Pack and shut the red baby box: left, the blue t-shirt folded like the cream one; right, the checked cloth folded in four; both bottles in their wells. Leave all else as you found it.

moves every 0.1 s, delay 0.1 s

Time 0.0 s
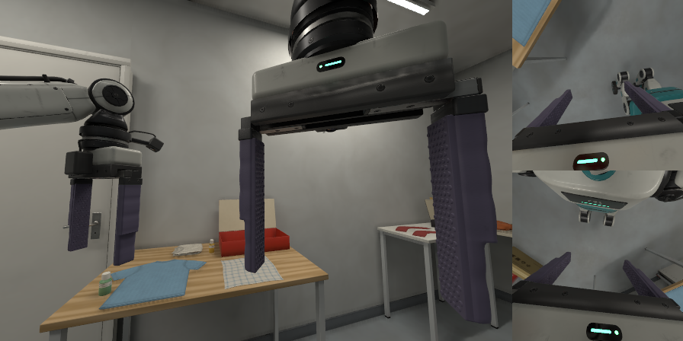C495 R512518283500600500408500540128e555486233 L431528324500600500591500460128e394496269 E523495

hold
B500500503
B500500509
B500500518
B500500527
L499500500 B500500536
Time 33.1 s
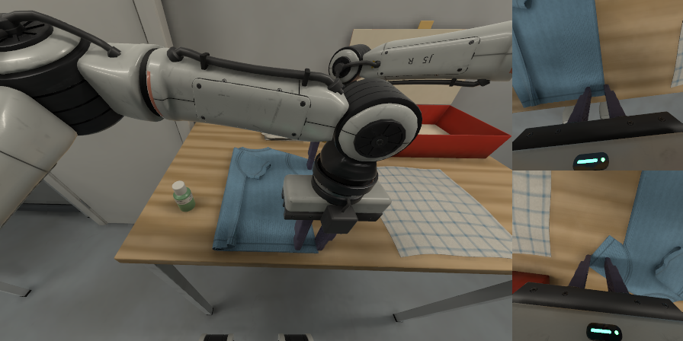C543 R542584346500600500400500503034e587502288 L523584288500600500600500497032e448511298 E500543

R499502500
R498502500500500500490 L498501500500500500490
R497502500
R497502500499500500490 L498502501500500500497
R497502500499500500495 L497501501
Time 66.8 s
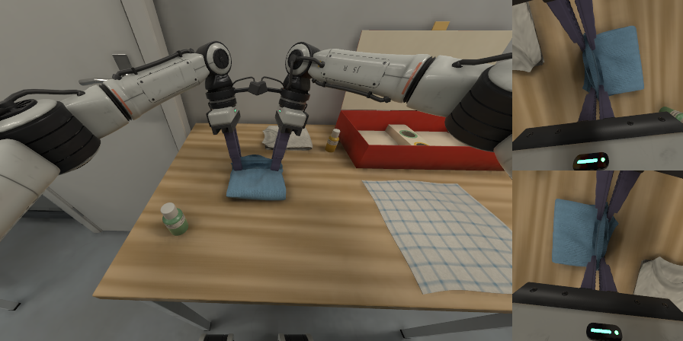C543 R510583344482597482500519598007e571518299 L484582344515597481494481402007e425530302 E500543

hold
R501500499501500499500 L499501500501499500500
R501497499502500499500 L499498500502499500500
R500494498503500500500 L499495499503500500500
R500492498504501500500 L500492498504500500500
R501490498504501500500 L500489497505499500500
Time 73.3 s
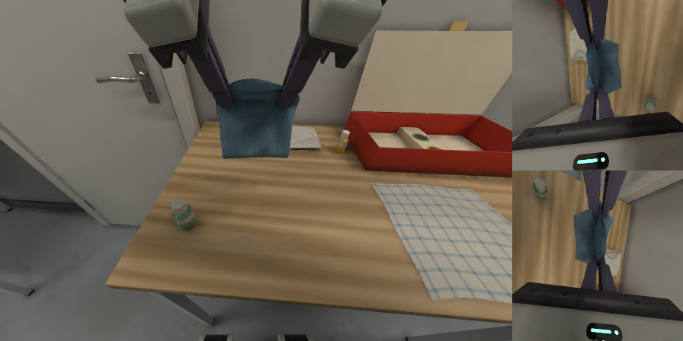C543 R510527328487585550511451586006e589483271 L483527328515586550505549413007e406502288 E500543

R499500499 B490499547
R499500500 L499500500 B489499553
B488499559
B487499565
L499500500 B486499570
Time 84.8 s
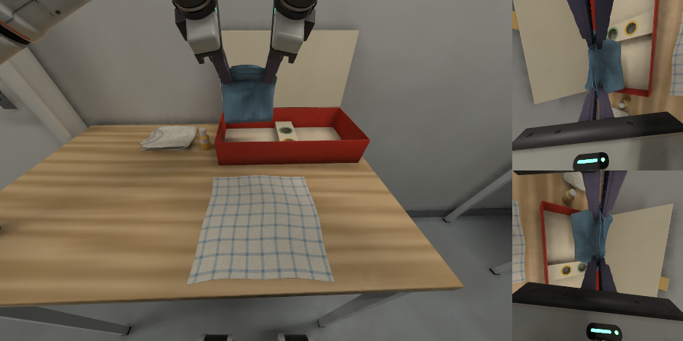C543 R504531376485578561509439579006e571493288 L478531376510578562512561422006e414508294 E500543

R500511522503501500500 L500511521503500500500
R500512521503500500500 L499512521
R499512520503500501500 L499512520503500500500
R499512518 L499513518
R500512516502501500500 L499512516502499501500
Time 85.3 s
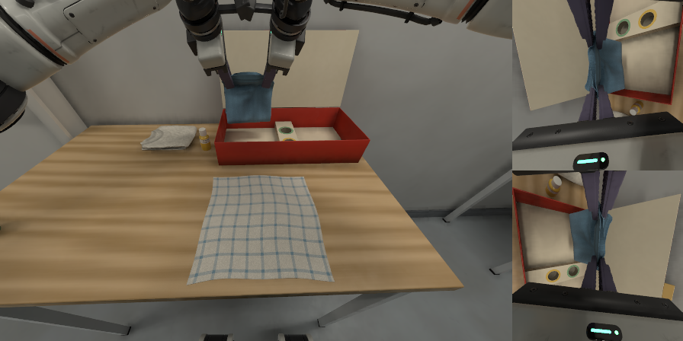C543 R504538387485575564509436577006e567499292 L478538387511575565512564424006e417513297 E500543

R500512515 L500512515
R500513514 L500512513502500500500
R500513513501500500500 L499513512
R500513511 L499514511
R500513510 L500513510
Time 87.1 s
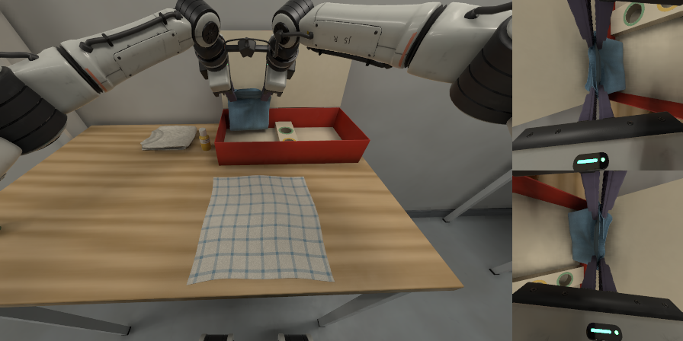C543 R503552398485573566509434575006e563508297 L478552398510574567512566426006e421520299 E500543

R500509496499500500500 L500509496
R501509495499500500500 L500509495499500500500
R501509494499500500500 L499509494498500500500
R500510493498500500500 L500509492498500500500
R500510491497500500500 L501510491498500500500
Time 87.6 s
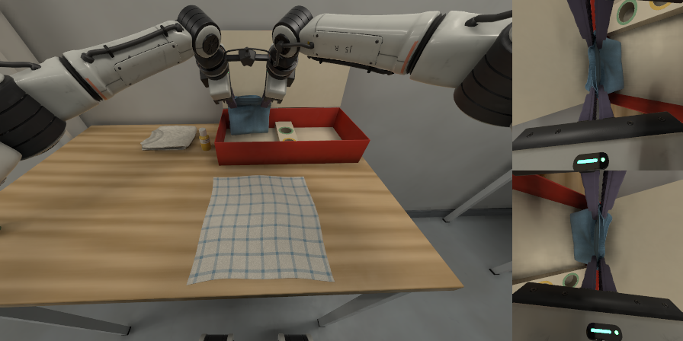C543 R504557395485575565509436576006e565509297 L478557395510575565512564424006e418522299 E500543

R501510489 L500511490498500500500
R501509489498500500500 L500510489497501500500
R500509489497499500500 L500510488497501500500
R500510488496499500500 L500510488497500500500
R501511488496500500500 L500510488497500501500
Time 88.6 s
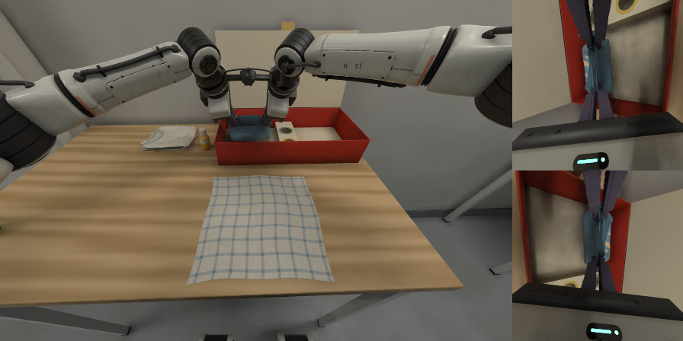C543 R504568383484582555507445583006e572509296 L478568382512582556511555417006e412527298 E500543

R500509488496499500500 L500509488496500500500e496498498
R501508489496499500500 L500508489496501500500
R501507490496500499500e502498498 L500507490496501500500
R500507490496500500500e501497499 L500507490496501500500
R500507490497499500500 L500507491496500500500
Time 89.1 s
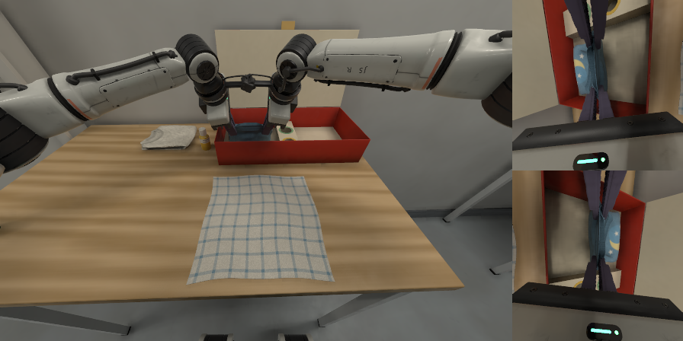C543 R504572377484586549506451587006e573509296 L478572376513586550510549414006e410526298 E500543

R501507491497499500500 L501506491497500500500
R500506492497500500500 L501505492497501500500
R500504493497500500500 L499505493497501500500
R500504494497500500500 L500505494
R501503495 L501504495498500501500
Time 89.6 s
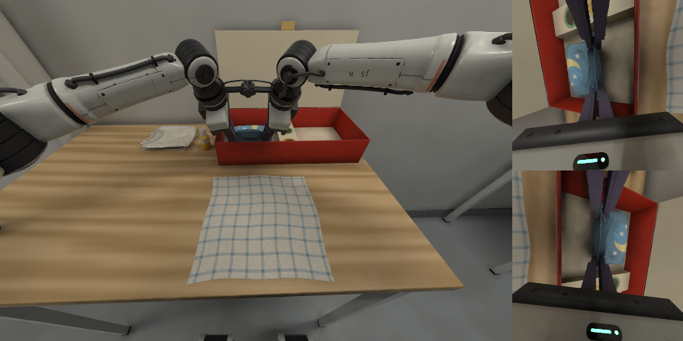C543 R504575372483588545506456589006e575510295 L478575372513588545510545411006e409528297 E500543

R500502497499500499500 L500502497
L500500499499500500500
R500500500
hold
hold
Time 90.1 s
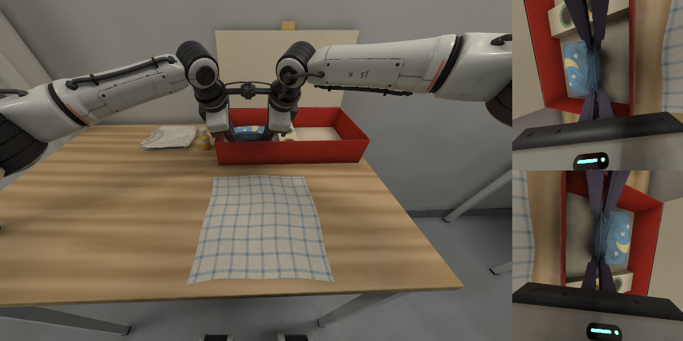C543 R504576371484589544505457590006e574510295 L478576371513589544510543410006e410527298 E500543

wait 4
R500500499499500500500 L500500499499500500500
R500500499498499500505 L500500498498501500505
R500501499497499500500 L500500498497501500500
R500501498497500500500 L500500499497500500500
R500500498497500500500 L500500498497500500500
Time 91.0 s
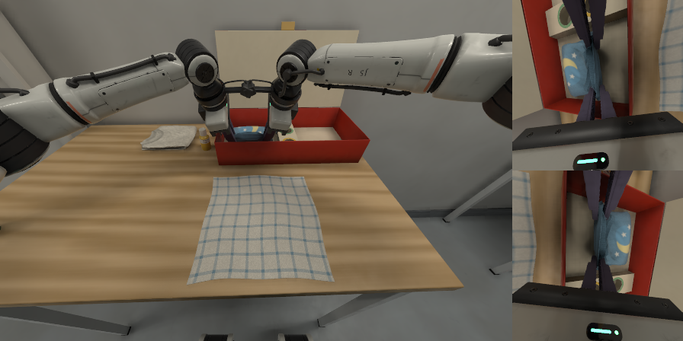C543 R504576371483590540504460591006e574510296 L478576370513590541509540409012e410527298 E500543

R500500497496499500511 L500500497497501500506
R500500497496499500500 L500500497496501500500
R500501497496499500506 L500500497496501500506
R500501496495499500500 L500500497496501500500
R500500496495500500500 L500501496495501500500
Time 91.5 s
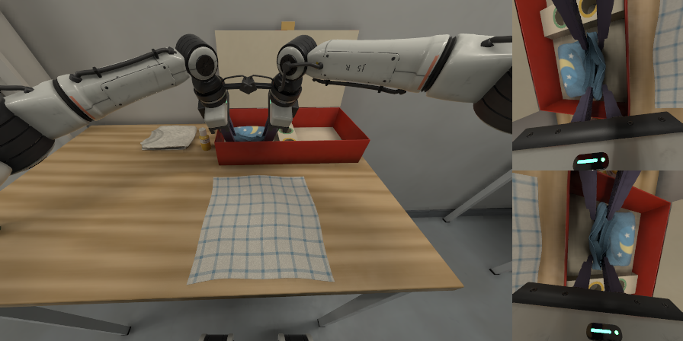C543 R504576369482593533503467594023e572512297 L478576368514593534507533406024e412527298 E500543

R500500496495499500500 L500501495494500500500
R500501495493499500500 L500501495493501500500
R500502495492499499500 L500502495493501500500
R500503494493499499503 L501503494493501499503
R500502493493499500500 L500502493492501499500
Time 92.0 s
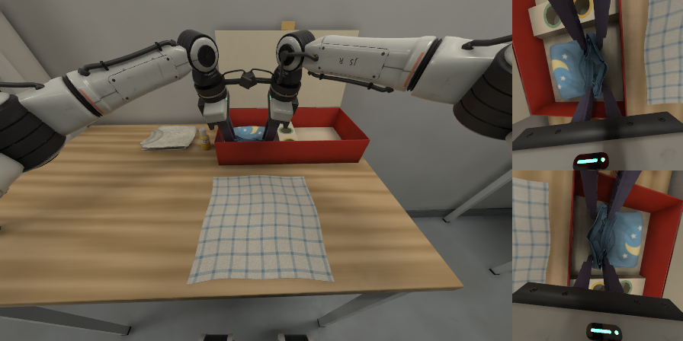C543 R504577366483596520501480598023e568513298 L479577365515597521506521402024e416527299 E500543

R501501493493498500500 L500501493493501500500
R501501493494498500497 L501501492494501500500
R500501492494499500500 L500501492494501500497
R500501492494499500500 L500500493494501500500
R500500494495499500510 L500500494495501500500
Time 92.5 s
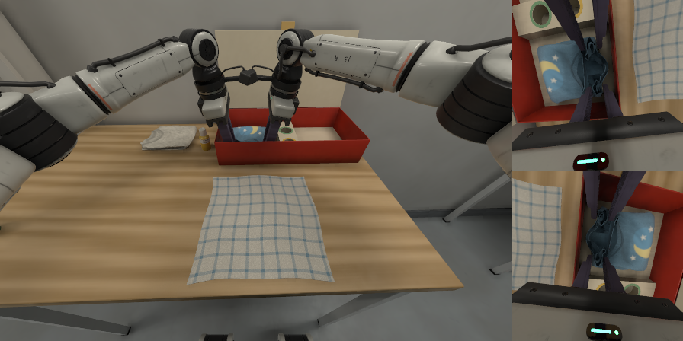C543 R505578362482598508498492600025e565515299 L479578361515598509504508400027e420527300 E500543

R500496498497500500504 L501496497
R500491500499500499509 L500492500499500500509
R500486501 L500486502
R500482502500500500500 L499482502500500500511
R500481502501500500505 L500480501501500500500
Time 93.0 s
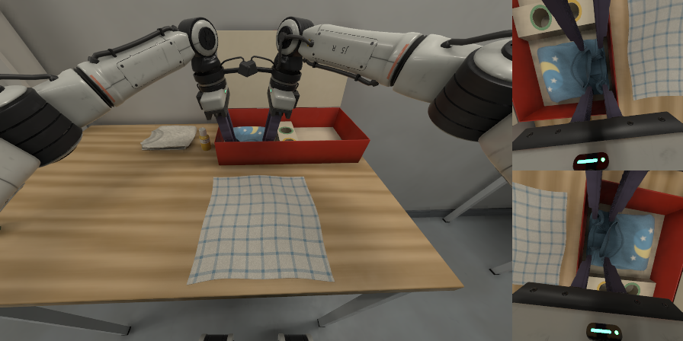C543 R505572362482598505498495600032e562513299 L479572361516599506503505400035e422524300 E500543

R500481501502501500504 L500481501502500500500
R500482501503501500500 L500482501503499500500
R500483501504501500500 L500483501504499500503
R500483501504500500500 L500484501504499501500e496489496
R500484500503500500500 L500484501504499501500
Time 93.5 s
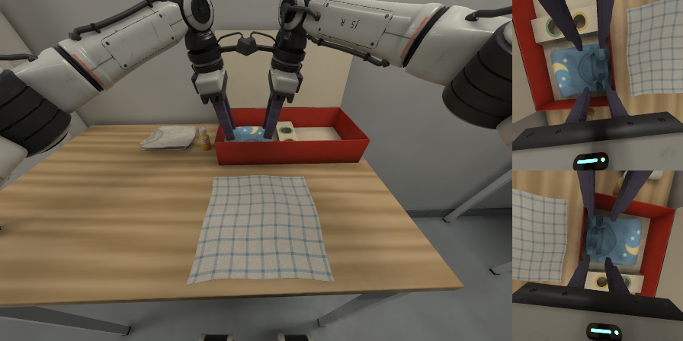C543 R505562362483598511499489599036e563508297 L479562361515598512505511401038e421519299 E500543

R500485500503501500500 L500485500503500500500
R500486501503501501503 L500486500503500500500
R500487501503500501500 L500487501503499500500
R500489500502500500500 L500489500502499500503
R500494500 L500493500501500500500
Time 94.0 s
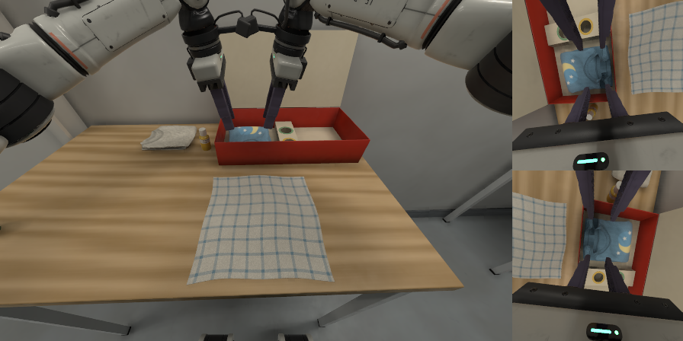C543 R505554362482597516500483599036e564505295 L479554361515597518506517402038e420515298 E500543

hold
R500500500501500500500
hold
hold
hold
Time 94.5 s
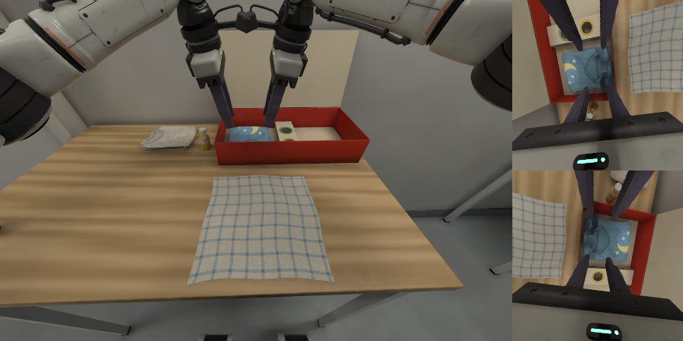C543 R505554362482597517500482598039e565504295 L479554361515597518506517402041e421515298 E500543

R500503501499500500500 L499504501
R500507503 L499507503499500500497
R500510504498500500500 L499509504
R500511504498500500497 L499510504498500500500
R500511504 L498511504
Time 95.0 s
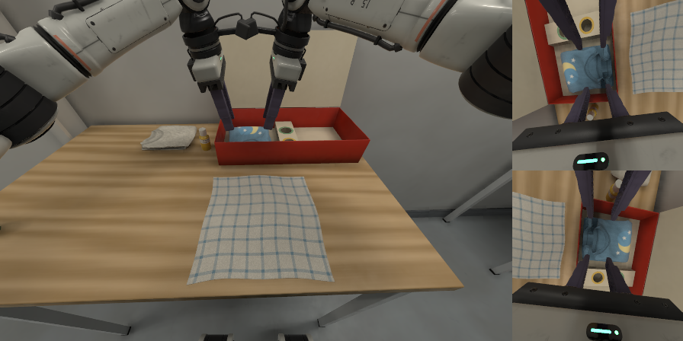C543 R505558364482597515500485599039e563507296 L478558363515598516506515401038e422517299 E500543

R500512505499500500500 L499513504498501500500
R501514505498499500500 L499514504498501500500
R501516504497499500500 L499515504498500500496
R500516503 L498515503498500500500
R500516503498500500500 L499516503498500500500
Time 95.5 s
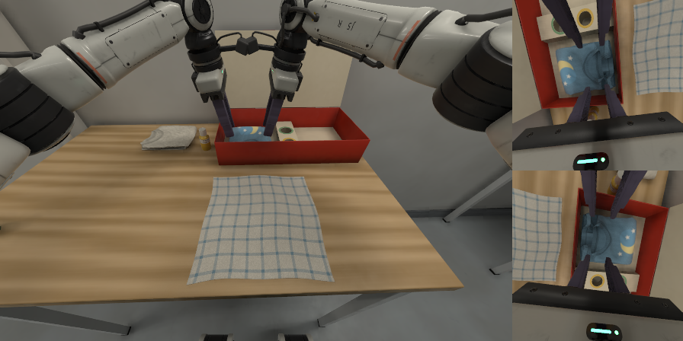C543 R505566366482598511499489599036e560511298 L477565365515598512505511401034e423521300 E500543

R501515503498500499497 L499515503498500500500
R500516502498500499500 L500515502498501500500
R500515501498499500500 L500515501498501500500
R501514501 L499514501
R500513501499500500500 L499513501499500500500
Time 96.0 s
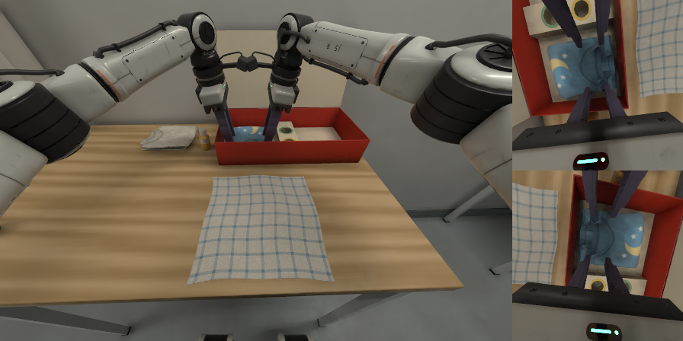C543 R505574367482598507498492600033e558516300 L477574366515599508504508400034e425525301 E500543

R500512500 L499512500e498503500
R500511500 L500511500
R500509500 L500509500
R500505500
L500502500
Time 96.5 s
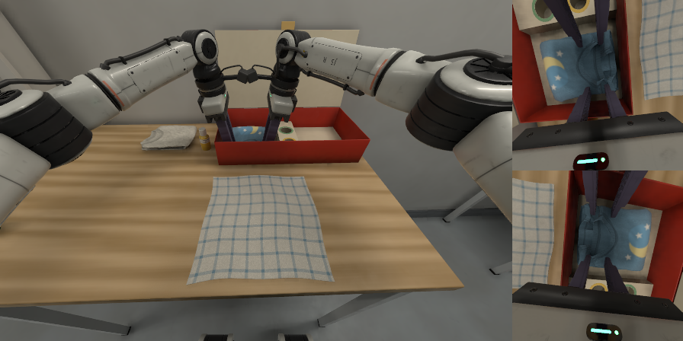C543 R505579367483598507498493600033e558519300 L477579366515599507504507400034e424527301 E500543

hold
hold
R500501501500500500496 L500500500500500500496
R500501501500500500490 L500501501500500500490
R500501501
R500501502500500500490 L500501501500500500490
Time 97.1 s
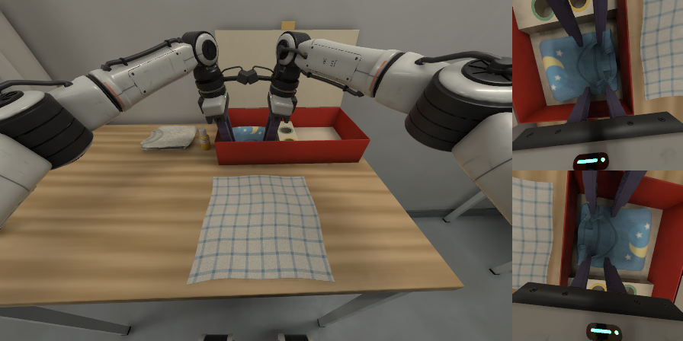C543 R505579368483598507498493600023e558519300 L477579366515599508504507400024e424527301 E500543

L500501502500500500496
R499501501500500500495 L500501502500500500490
R500500502 L501500501
R500500502500500500495 L500500501500500500496
L500500502
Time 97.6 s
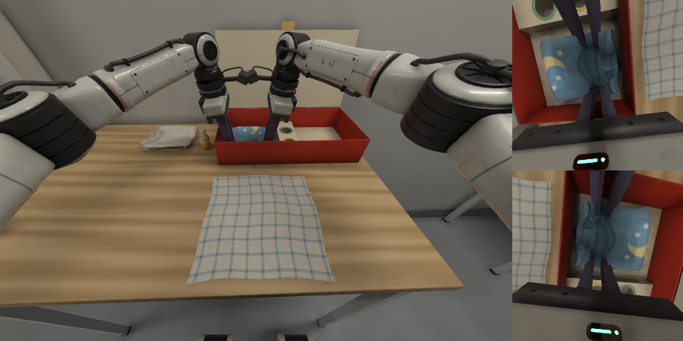C543 R505580369482598507498493600010e556519300 L477580367515599507504507400009e425527301 E500543

R499501501500500500497 L500500502500500500497
R500500502 L500499502
R500500502500500500495
L500500501500500500495
R500500501 L500501502
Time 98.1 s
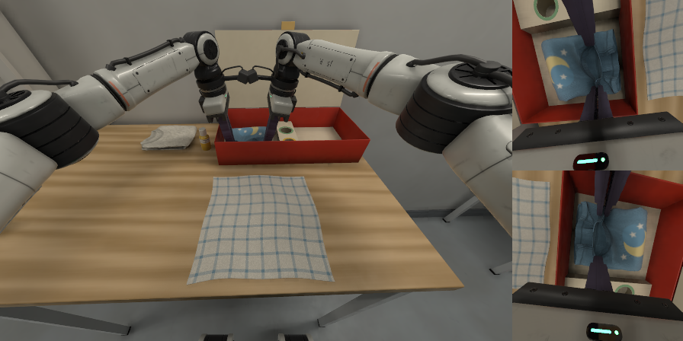C543 R505580369482598506498493600000e555520300 L477579368515599507504507400002e426527301 E500543

hold
R500500501
hold
hold
hold
R500498500500500500510
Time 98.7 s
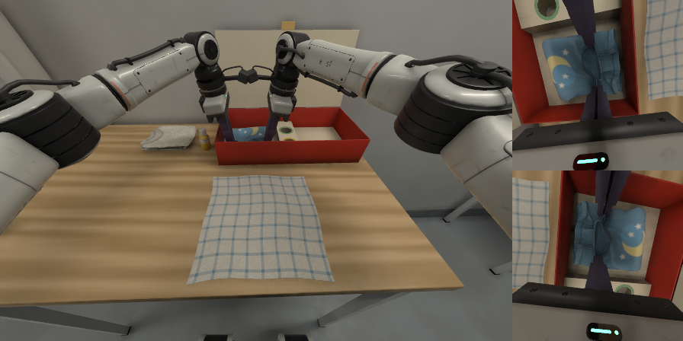C543 R505580370482598507498493600000e555520300 L477579368515599507504507400002e427527302 E500543

R500495500
R500493500
R500493499500500500517
R500495499
R500496499500500500511
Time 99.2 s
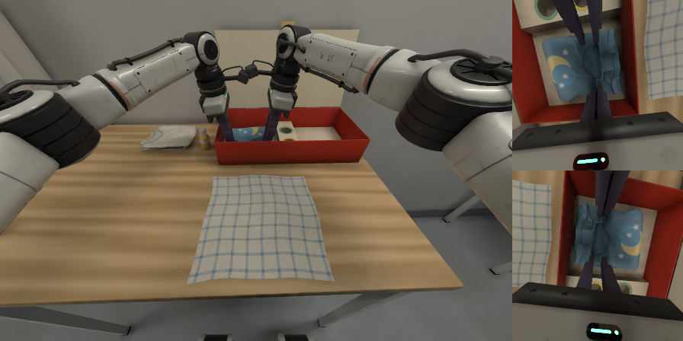C543 R505576369482598507498493600017e555518300 L477579368515599507504507400002e427527302 E500543

R499497498499500500500
R500498498499500500510
R500499498499500500500
R500500499
R500504499
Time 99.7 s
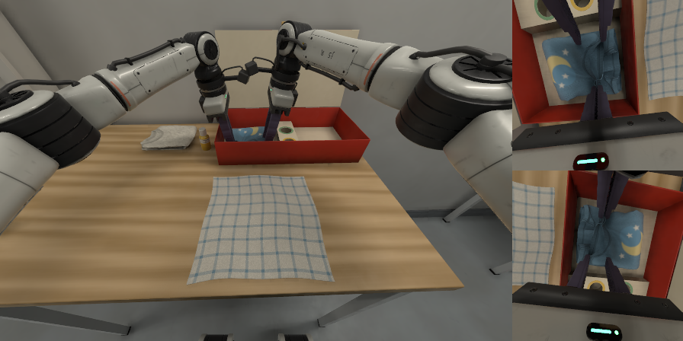C543 R505575368482598505499494600038e554518300 L477579368515599507504507400002e427527302 E500543

R500508499
R501509500
R500508500
R500507500
R500506500
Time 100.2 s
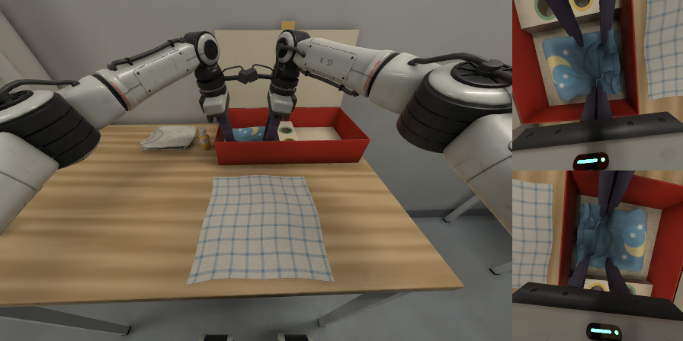C543 R505580368482598505498494600038e556520300 L477579368515599507504507400002e427527302 E500543

R500505500
R500504500
hold
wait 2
R500501501500500500495
R500501502500500500490
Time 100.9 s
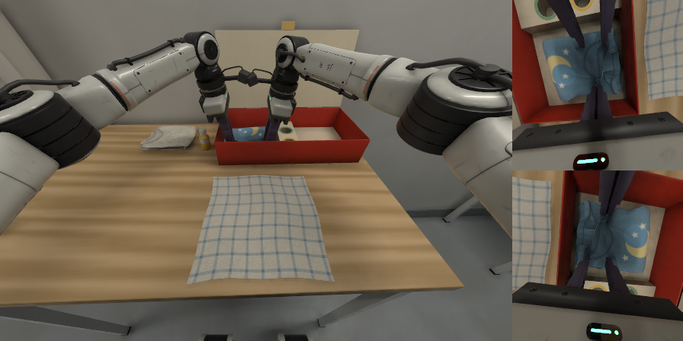C543 R505581368482598505499494600038e556520301 L477579368515599507504507400002e427527302 E500543

R500501502501500500500
R500501501501500500490
R500501501501500500500
R500501502501500500494
hold
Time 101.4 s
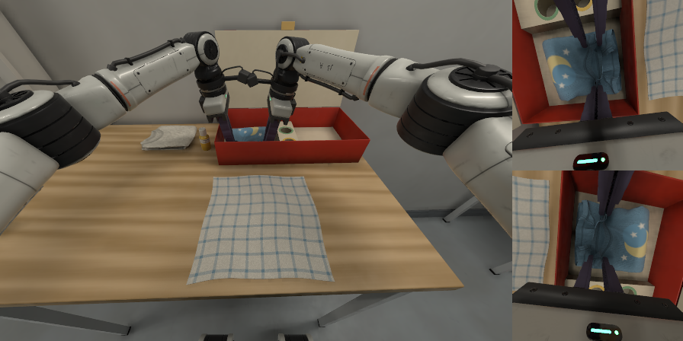C543 R505582369482598507499493600016e557520301 L477579368515599507504507400002e427527302 E500543

R500501502501500500494
R500501502
R500500502501500500497
R500500502
R500501502501500500495
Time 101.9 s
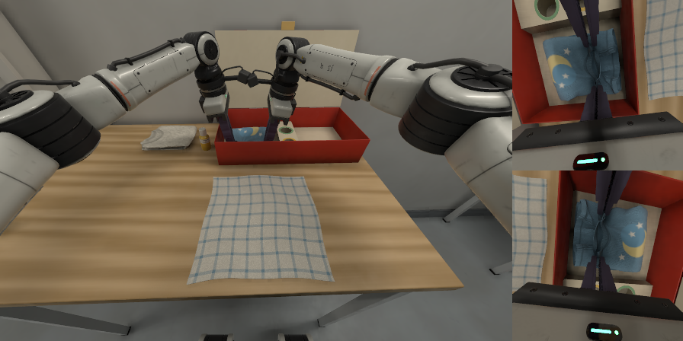C543 R505581370482598509499491600007e557520301 L477579368515599507504507400002e427527302 E500543

hold
R500501501501501500500
hold
R500501501500500500500
hold
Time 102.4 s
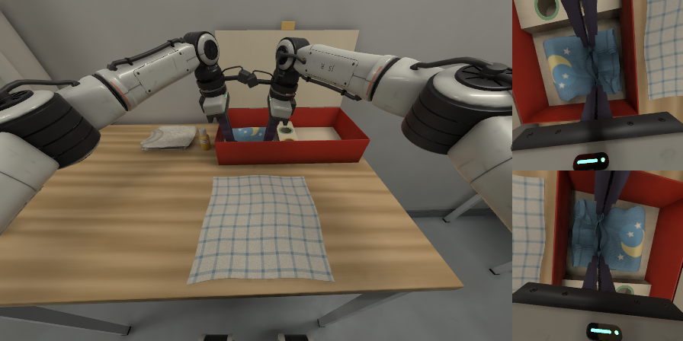C543 R505581370482598510499490599004e558520301 L477579368515599507504507400002e427527302 E500543

hold
hold
R500498501 L500498500
R500496500 L500496500
R500494500 L500495499
R500493500 L500495499
